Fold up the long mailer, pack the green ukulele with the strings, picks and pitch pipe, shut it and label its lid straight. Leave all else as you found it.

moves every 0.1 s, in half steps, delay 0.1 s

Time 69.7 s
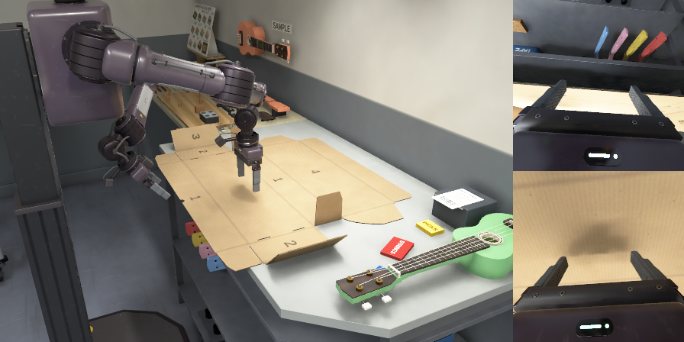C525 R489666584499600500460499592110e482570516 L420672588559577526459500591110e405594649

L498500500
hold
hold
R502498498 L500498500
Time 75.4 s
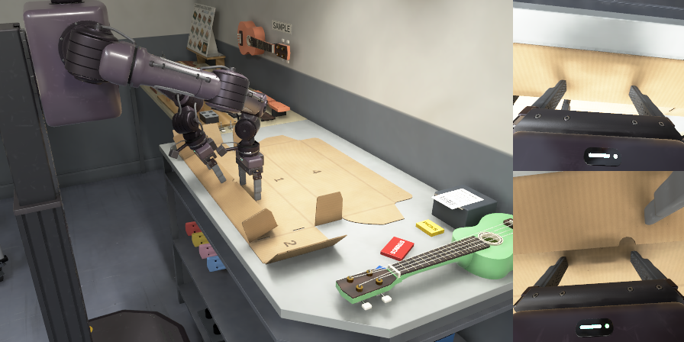C525 R490674584501600500461500592110e480574519 L463669607539591517460500592110e398585660

L507488503499500504460e539456502
L509438505495500511460e533456503
L506406515494500515460e522446513
L485410533494498517500e499444524
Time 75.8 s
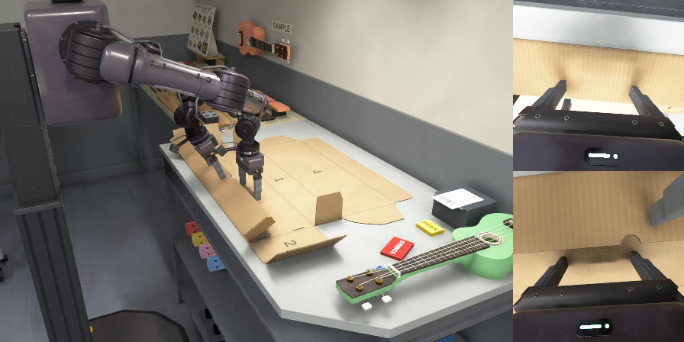C525 R490674584500600500461500592110e480574518 L464660608533593514460501592110e405575662

L462434556494500515460e468436541
L441464579494500515460e431444554
L429478595494500515460e401460555
L425484598494500515460e390468546
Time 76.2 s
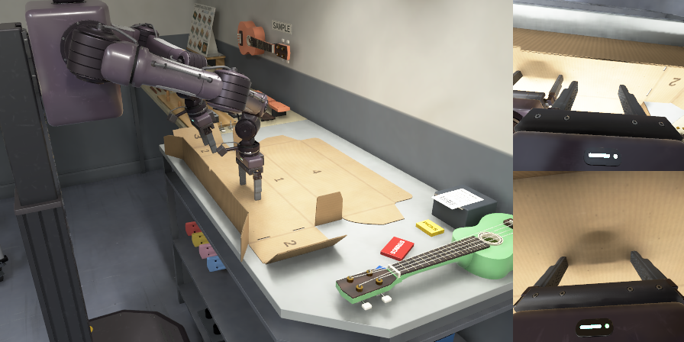C525 R490674584500600500461500592110e480574518 L454647622522597509459500591070e391563673

L420488592496500513460
L415490583496500513460
L407496568495500511460
L397502557497500508473
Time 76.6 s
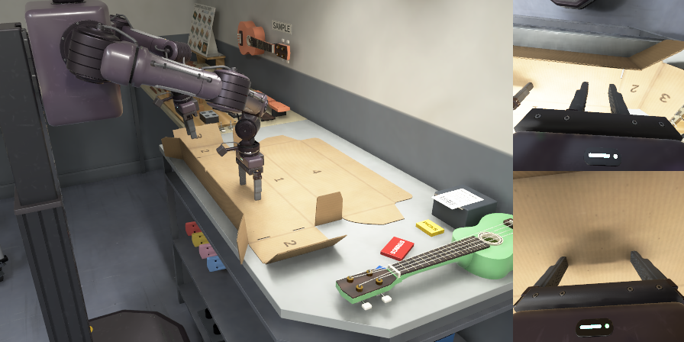C525 R490674584500600500461500592110e480574518 L438645640514599506459500591027e371558677

L390506550499500506500
L390506548499500506500
L414504537
L462502516
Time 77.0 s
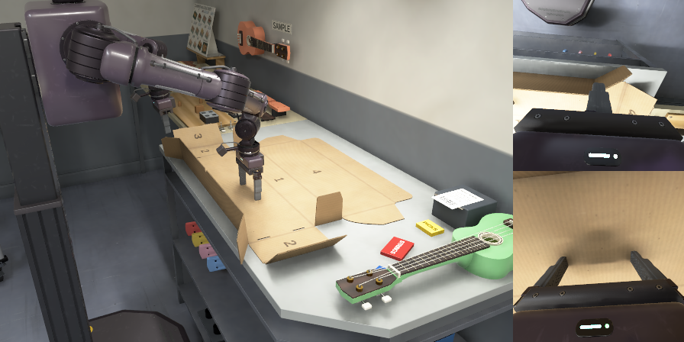C525 R490674584500600500461500592110e480574518 L411646653508600504460500591000e339550673

L494502501
hold
hold
hold
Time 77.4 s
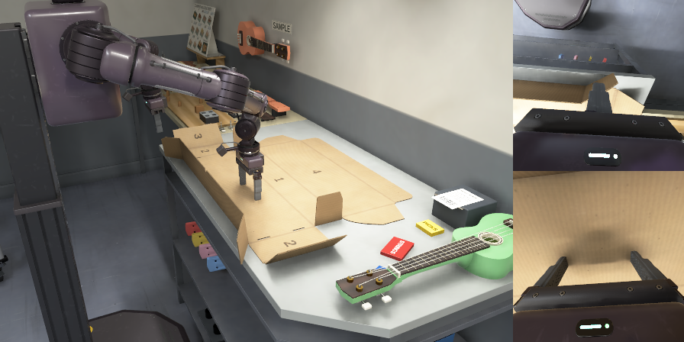C525 R490674584500600500461500592110e480574518 L409646654508600504460500591000e338549672

hold
L502500500
hold
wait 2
L505536493
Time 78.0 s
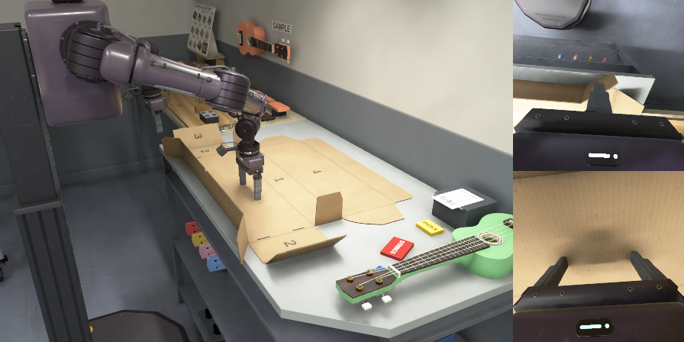C525 R490674584500600500461500592110e480574518 L409646654508600504460500591000e338549672

L511574492500502500500
L511586505
L509576523
L519554548
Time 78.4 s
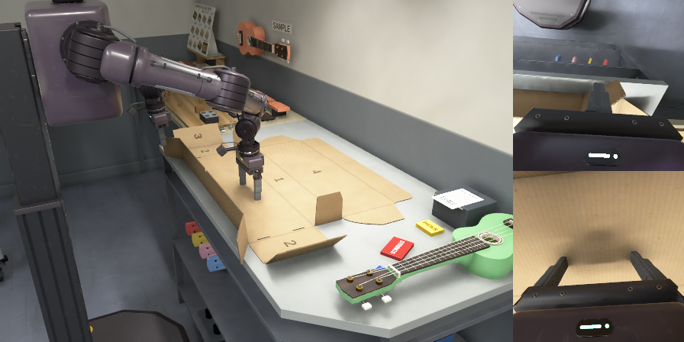C525 R490674584500600500461500592110e480574518 L411663656508600503460500592000e346554675

L535530564500500500500
L555512561498500502500
L573502546499500506500
L584498520497500508500e592522507
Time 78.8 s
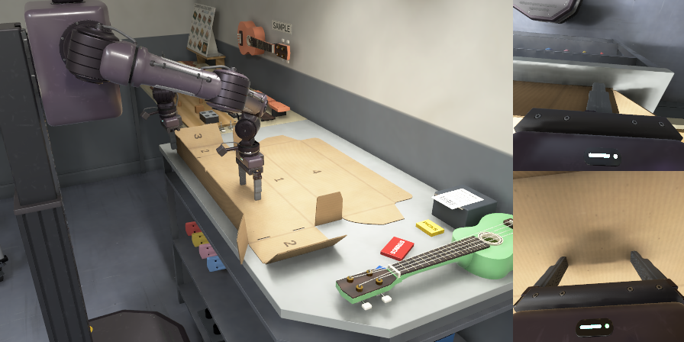C525 R490674584500600500461500592110e480574518 L422668668506600502460500592000e356559677

L591498497495500511500e603522501
L583504472497500510500
L571512447497500510500
L552516430495500511500
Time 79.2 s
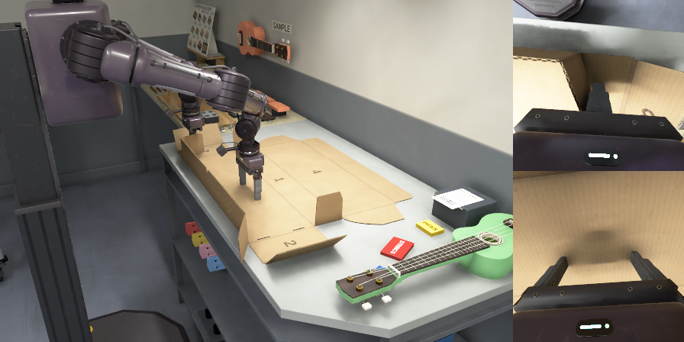C525 R490674584500600500461500592110e480574518 L440669663498600499460500592000e378565675

L530518417495500511500
L503514413495500511500
L482508416495500511500
L470502436497500508500
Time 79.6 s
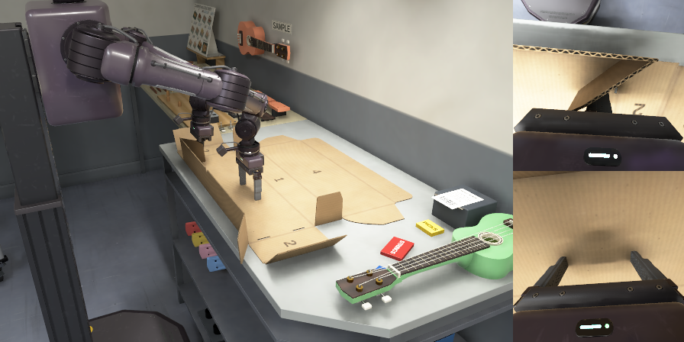C525 R490674584500600500461500592110e480574518 L442672645489599495460500592000e389570672

L472500458499500504500
L483500478e502498500
R493524495 L501496494500500500540
R495512495 L540476498505500489540
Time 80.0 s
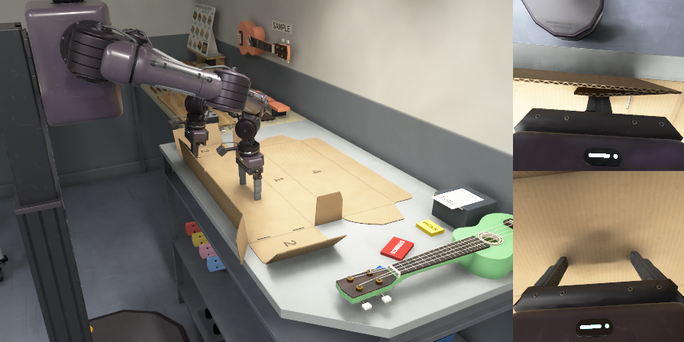C525 R490674584500600500460500592110e480574518 L439672639488599495460500592000e389570671

R499490492500500502460 L581456500509500477540
R502450473500500502460 L586456492509500478540
R506408455502500500460e526452444 L566470482506500487540
R503404439502500498500 L545484477503500493540
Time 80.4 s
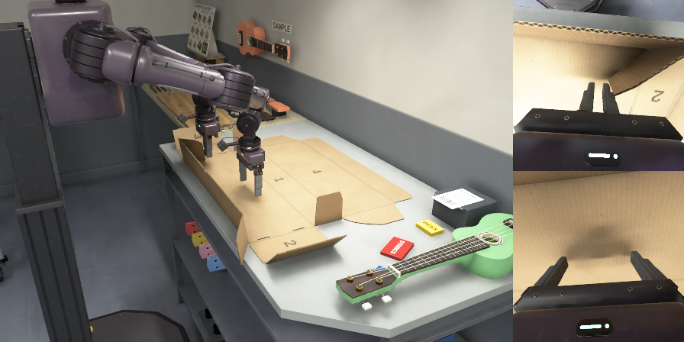C525 R491664580500600500461499592100e484569510 L456664639502600501460500592028e394568670

R500418427500500498460e517446425 L533494475502500498540
R497442411501500496460e510450414 L529500476500500500540
R495462398503500493460e498466399 L529502474498500502540
R494476388503500492460e484480389 L528502472498500502539
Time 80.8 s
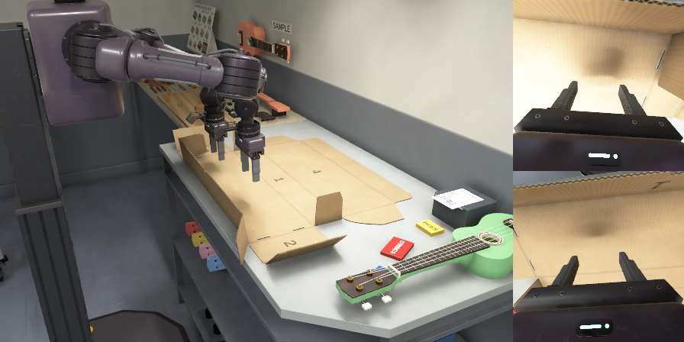C525 R491650561504600502461499592057e486559489 L464663633502600501460500592085e402569666

R493480384503500492460e471484385 L526504468500500502500
R493482384503500492460e459484387 L527506462500500502500
R491482384503500493471e447480384 L528508458
R484486387501500496500 L530508453
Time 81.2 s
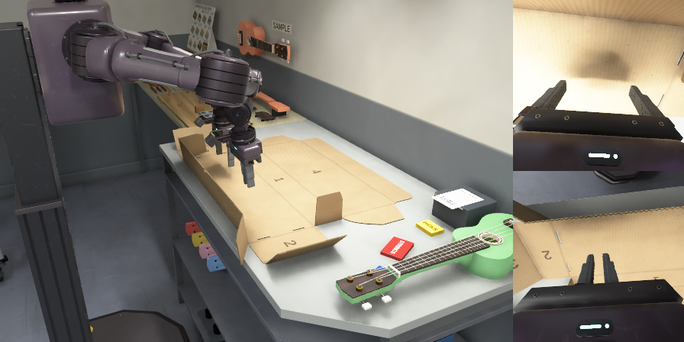C525 R491646538510599505461500592007e480556469 L470664626500600500460500592110e408571662

R476492388 L529508451
R468500389 L527510450e542506457
R460504391498500502500 L523516452
R456506391497500505500 L515530467
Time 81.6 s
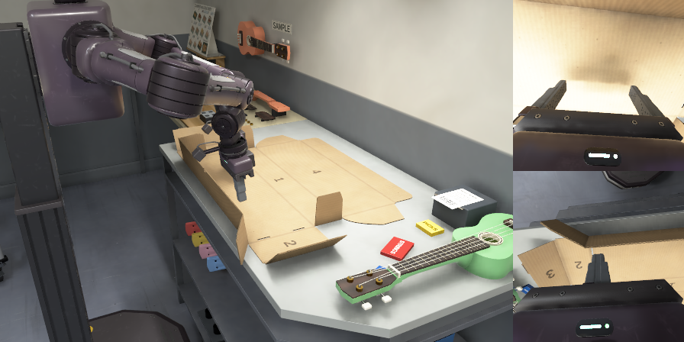C525 R485645513511599505460499592000e463553444 L477667615500600500460500592110e417573653

R459506399497500507500 L508542485
R473502441 L501538496
R491500483 L498528500
R500500500 L499516504
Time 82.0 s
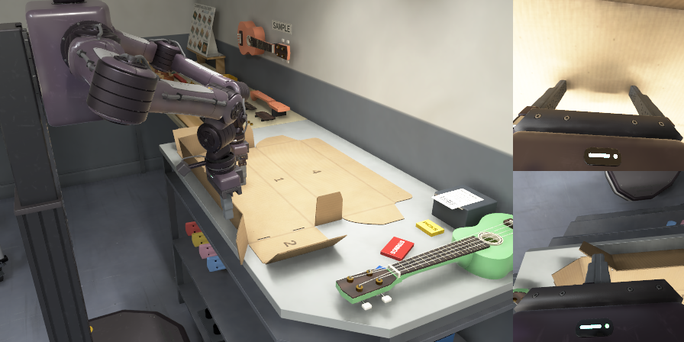C525 R478646496507600504460499592000e443550432 L479674611501600500460500592109e420577647

hold
hold
L497514505500500500500
hold
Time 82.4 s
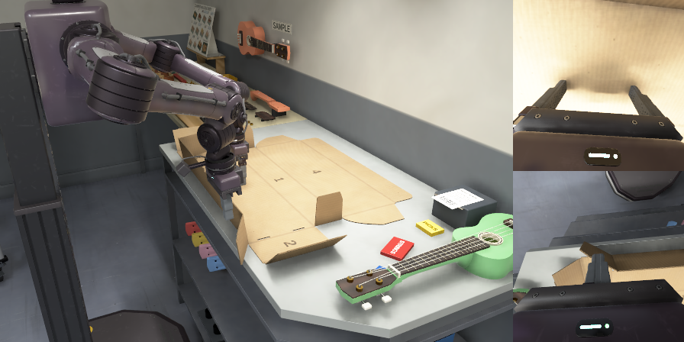C525 R479646496507600504460499592000e444550432 L479674611500600500460500592109e421577647

hold
R499498504
R501498506
hold
hold
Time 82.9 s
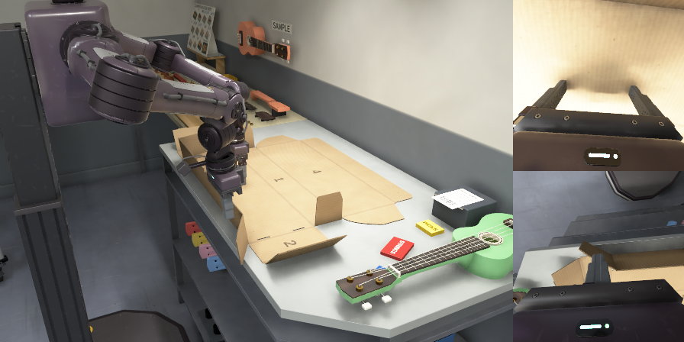C525 R479646496507600504460499592000e444550432 L479674611500600500460500592109e421577647

R498498502
hold
R493516505
R486548512
R490568512
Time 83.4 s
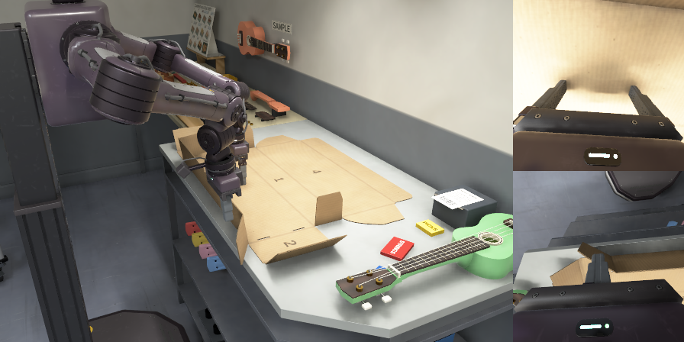C525 R477651497507600504460499592000e447551433 L479674611500600500460500592109e421577647

R500574500
R521566489
R545550479
R562530481
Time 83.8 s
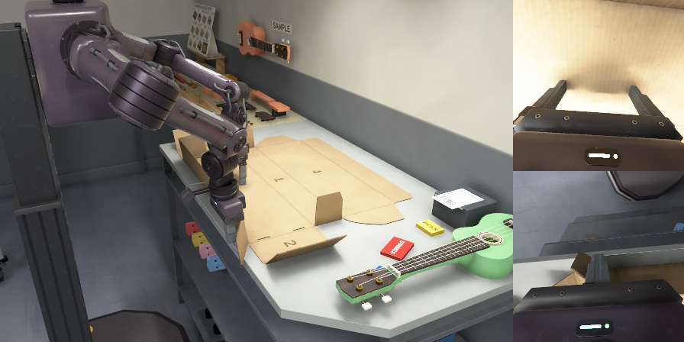C525 R481665496507600503460500592000e451553436 L479674611500600500460500592109e421577647

R574510493500500500500
R577500513498500502500
R574498534495500507500
R562498552495500509500e570518567
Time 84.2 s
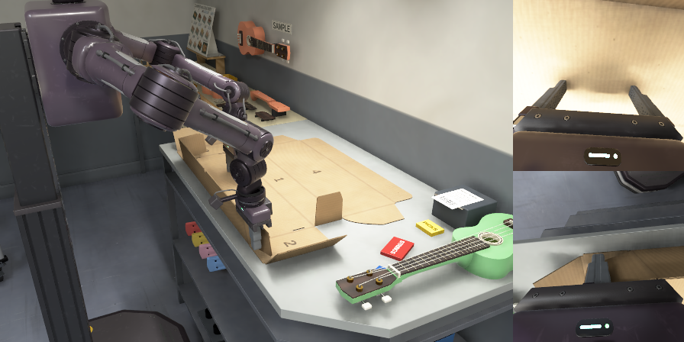C525 R499668497504600502460500592000e462557444 L479674611500600500460500592109e421577647

R546498566495500509500e567512571
R525504575495500509500
R506512580495500511500
R483516579495500511500
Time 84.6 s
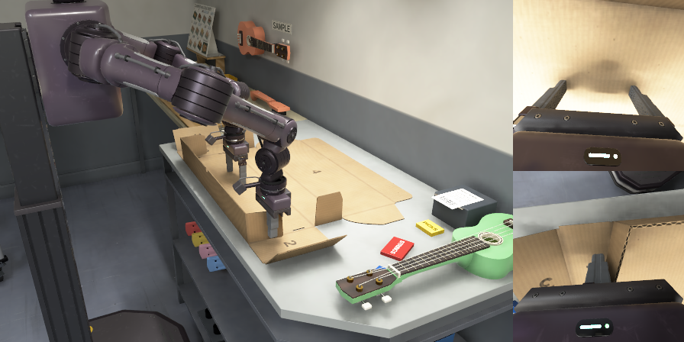C525 R505669511498600499460500592000e472560456 L479674611500600500460500592109e421577647

R464516574495500509500
R446514560495500509500
R436506544497500508500
R437500527497500507500e506504515
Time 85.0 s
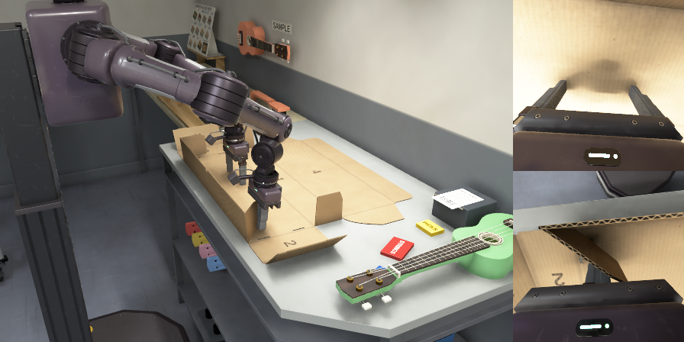C525 R496672525490599496460500592000e479565469 L479674611500600500460500592109e421577647

R447500512497500507500
R466500505
R484500502
R507484519503500495540 L498498512500500500460
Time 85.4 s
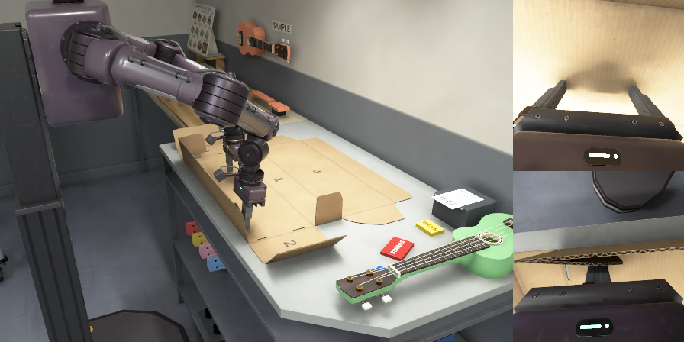C525 R487672528487599495460500592000e479566471 L479674611500600500460500592109e421577647

R530458550506500485500 L498466525500500500460
R547438570509500478500 L500430542500500500460
R552434567509500478500 L500408559500500498500e490434542
R563440545506500485500 L499412575e488424542
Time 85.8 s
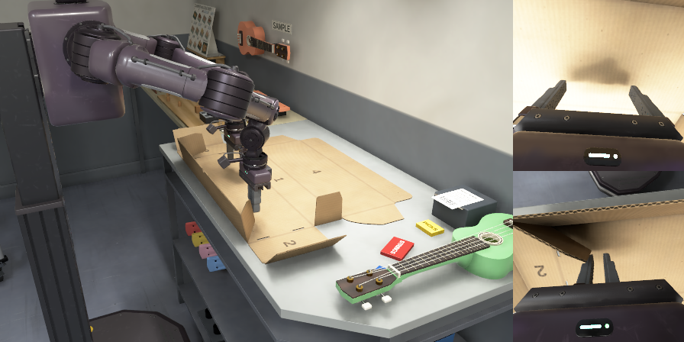C525 R497661541500600500460500592031e481562474 L479662620500600500460500592100e418569654

R578444521501500496500 L503428591500500500460e485434535
R590450505498500502500 L505448602500500502460e484450527
R594456494499500504500 L506460612500500502469e485450520
R590466481499500504500e513476534 L501470615e488446514
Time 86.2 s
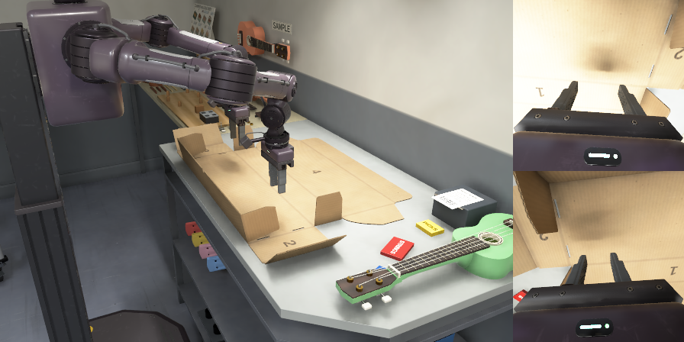C525 R513651544501600501460500592040e484558479 L480650639500600500460500592067e414558661

R586478463e511470531 L493480616e486462514
R583488447e508478525 L487492617e486488512
R584496437e506492525 L483502620e491502507
R563500448 L485504591e500506500
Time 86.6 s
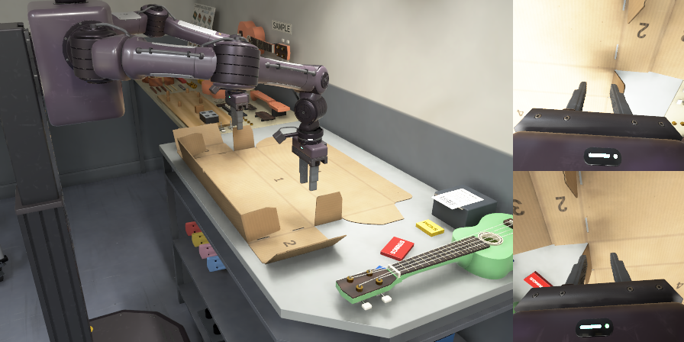C525 R536647533499600500460500592040e486552484 L478647669500600500460500592040e409550665

R529500476 L492502542e507504495
hold
hold
hold
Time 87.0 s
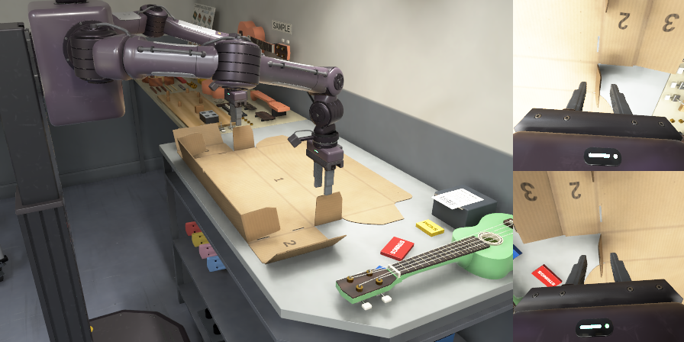C525 R540647530500600500460500592040e486552485 L477647675500600500461500592040e408550666

hold
hold
R496502499 L495500497
hold
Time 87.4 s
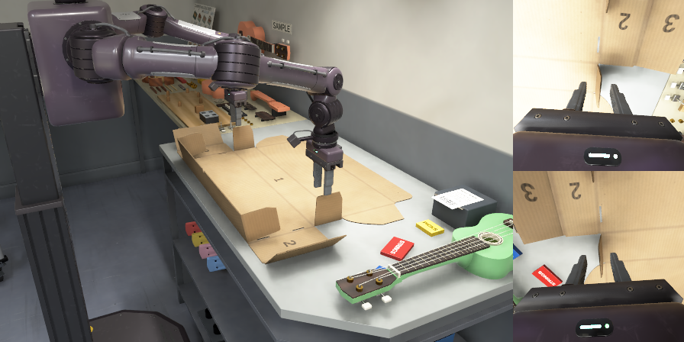C525 R540647530500600500460500592040e486552485 L477647675500600500460500592040e408550666

hold
R496498499
hold
R496500501 L496502499
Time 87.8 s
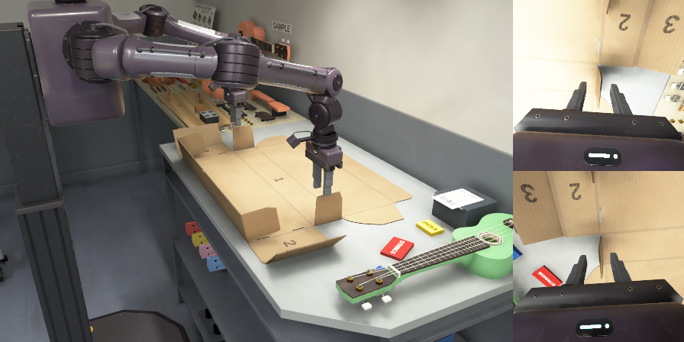C525 R539647530500600500460500592040e486552485 L477647675500600500460500592040e408550666

R494516503 L498518498
R493536507 L498536498
R493544509 L499542496
R493540509500500500460 L499540496500500500460
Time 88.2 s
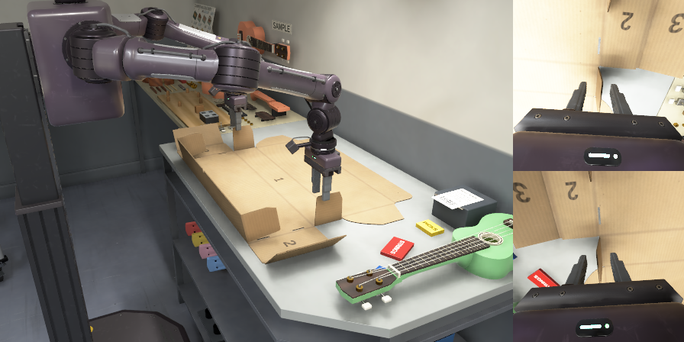C525 R539654531500600500460500592040e486556487 L477654674499600500460500592040e410554664

R495524505 L498524498
L496506499
hold
hold
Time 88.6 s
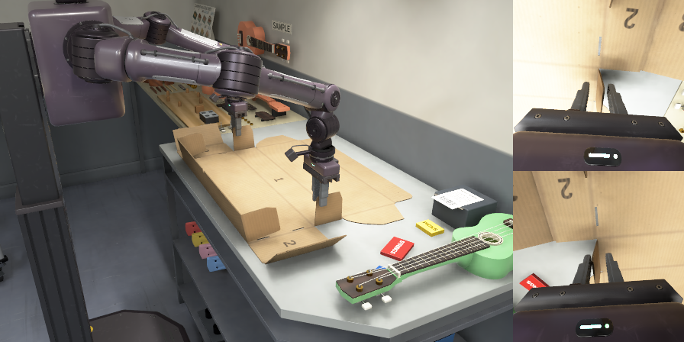C525 R538657532500600500461500592017e486557488 L477657674500600500460500592023e410556664

hold
hold
hold
R496500499500500498500 L498500498501500496500
